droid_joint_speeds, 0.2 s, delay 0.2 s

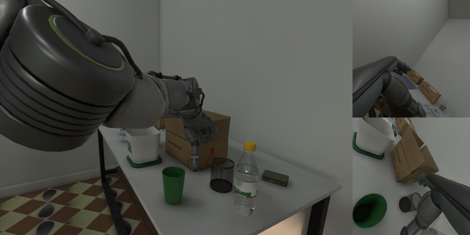R joints -1 47 87 36 -47 -5, 542 -648 144, 5 -24 -97, 100 5 3, 114, tips 18 -38 129, 25 149 130, 5 149 131, -15 150 127, -35 145 104. L joints 3 28 86 127 -22 -28, 663 363 291, 55 -81 -17, -82 -50 -29, 114, tips 18 13 147, 25 -124 148, 5 -124 149, -15 -125 145, -33 -123 122. Torso joints 908. Camera -63 -742 407, 94 27 -22, 28 -96 2

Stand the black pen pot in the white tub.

[0.30, -0.01, -0.56, 0.30, 0.11, -0.68, 0.00, 0.000, 0.000, 0.000, 0.000, 0.000, 0.000, 0.000, 0.000, 0.000, 0.000, 0.000, 0.000, 0.000, 0.000, 0.000, 0.00, 0.00, 0.00, 0.01, 0.00, 0.00, 0.00, 0.000, 0.000, 0.000, 0.000, 0.000, 0.000, 0.000, 0.000, 0.000, 0.000, 0.000, 0.000, 0.000, 0.000, 0.000, 0.000]
